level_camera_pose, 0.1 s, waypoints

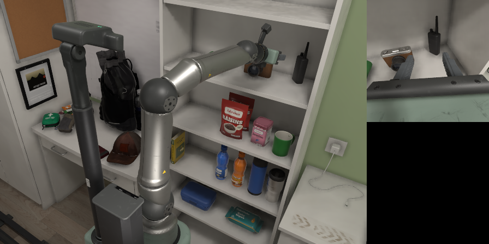R 355 401 1118, 65 28 70, 74 0 -68, 59. Base. Camera 1162, 1 54 84, 100 -3 0
R589600529565528570574500432059 B500500500

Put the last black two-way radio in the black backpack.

R608601542565528571574500432059
